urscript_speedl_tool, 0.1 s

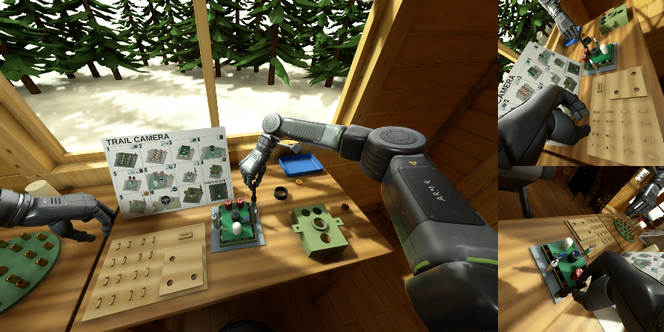R 23 454 424, 1 100 0, -76 1 -65, 0, tips 15 35 124, 16 57 126, 7 44 66, -10 41 58, -21 40 53. L -361 395 210, 0 100 0, -73 0 -68, 13, tips 15 -33 125, 24 -61 126, 7 -61 126, -10 -41 66, -22 -39 59. Base. Camera 567, 1 65 76, 100 -1 0

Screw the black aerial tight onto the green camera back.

speedl(in_tool([0.000, 0.000, 0.000, 0.01, -0.01, 1.90]), a=5) # right
rq_move(255) # right
set_thumb([0.000, 0.000, 0.000]) # right
set_index([0.000, 0.000, 0.000]) # right
set_middle([0.000, 0.001, -0.010]) # right
set_ring([0.000, 0.000, 0.000]) # right
set_little([-0.004, 0.005, -0.014]) # right
speedl(in_tool([0.000, 0.000, 0.000, 0.00, 0.00, 0.00]), a=5) # left
rq_move(223) # left
set_thumb([0.000, 0.000, 0.000]) # left
set_index([0.000, 0.000, 0.000]) # left
set_middle([0.000, 0.000, 0.000]) # left
set_ring([0.000, 0.000, 0.000]) # left
set_little([0.000, 0.000, 0.000]) # left
set_base([0.000, 0.000, 0.00])
